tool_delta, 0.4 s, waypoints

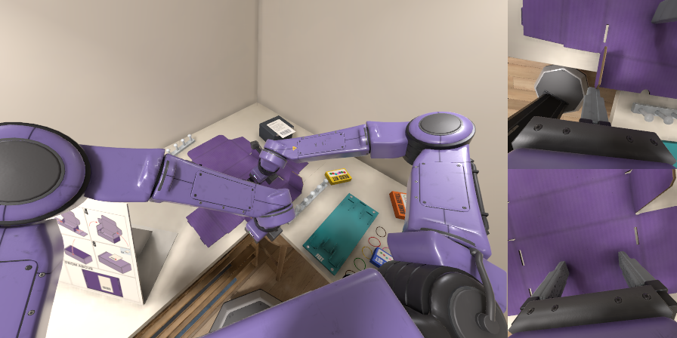R 17 574 423, -21 95 24, 74 0 67, 93. L 17 547 213, -11 99 13, 74 0 67, 0. Base. Head -18 50. Camera 592, 0 76 64, 100 0 0

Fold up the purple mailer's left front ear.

R496501514498499500501 L544501468500490500501 B500500500 E500500
